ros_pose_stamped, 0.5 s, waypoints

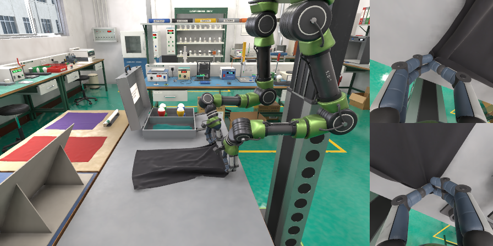R 307 -121 49, 2 0 -100, 64 -77 1, 0, tips 0 -4 140, 12 7 144, -12 8 144. L 265 149 50, 0 1 -100, 37 -93 0, 0, tips 0 3 140, 12 -6 144, -12 -8 145. Base. Camera 456 1003 634, 1 -92 -39, -100 0 -1
right_pose: {position: {x: 0.3065, y: -0.1209, z: 0.0490}, orientation: {x: 0.941, y: 0.338, z: 0.011, w: 0.002}}
right_gripper: {position: 0.0000}
right_thumb: {thumb_x: 0.0000, thumb_y: -0.0038, thumb_z: 0.1404}
right_index: {index_x: 0.0115, index_y: 0.0068, index_z: 0.1444}
right_middle: {middle_x: -0.0115, middle_y: 0.0079, middle_z: 0.1445}
left_pose: {position: {x: 0.2650, y: 0.1489, z: 0.0502}, orientation: {x: -0.982, y: -0.187, z: -0.001, w: 0.003}}
left_gripper: {position: 0.0000}
left_thumb: {thumb_x: 0.0000, thumb_y: 0.0030, thumb_z: 0.1399}
left_index: {index_x: 0.0115, index_y: -0.0060, index_z: 0.1437}
left_middle: {middle_x: -0.0115, middle_y: -0.0085, middle_z: 0.1448}
base: {forward: 0.0000, left: 0.0000, turn_left: 0.000}

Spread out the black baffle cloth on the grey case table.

right_pose: {position: {x: 0.2896, y: -0.1267, z: 0.0323}, orientation: {x: 0.939, y: 0.343, z: 0.002, w: 0.001}}
right_thumb: {thumb_x: 0.0000, thumb_y: 0.0122, thumb_z: 0.1311}
right_index: {index_x: 0.0115, index_y: -0.0094, index_z: 0.1365}
right_middle: {middle_x: -0.0115, middle_y: -0.0082, middle_z: 0.1364}
left_pose: {position: {x: 0.2474, y: 0.1496, z: 0.0335}, orientation: {x: -0.982, y: -0.187, z: -0.001, w: 0.002}}
left_thumb: {thumb_x: 0.0000, thumb_y: -0.0128, thumb_z: 0.1308}
left_index: {index_x: 0.0115, index_y: 0.0080, index_z: 0.1367}
left_middle: {middle_x: -0.0115, middle_y: 0.0089, middle_z: 0.1364}
base: {forward: 0.0000, left: 0.0001, turn_left: 0.000}
